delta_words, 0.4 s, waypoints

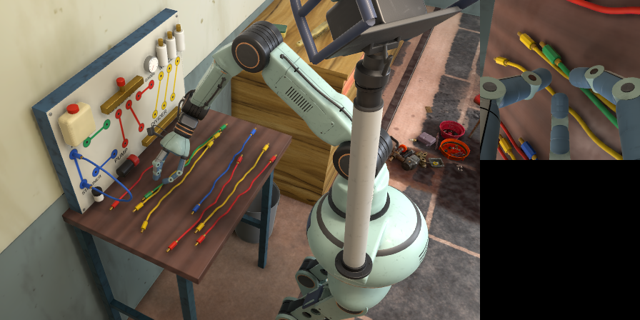R -244 1063 1016, -46 71 -54, 45 71 54, 20, tips 0 -18 146, 16 9 147, -16 9 147. Base. Camera 1948, 0 70 72, 100 -1 0

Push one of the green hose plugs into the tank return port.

R left 22 down 7 near 26 tipaway 0 close 1t500500501i500500500m500500500 B500500500
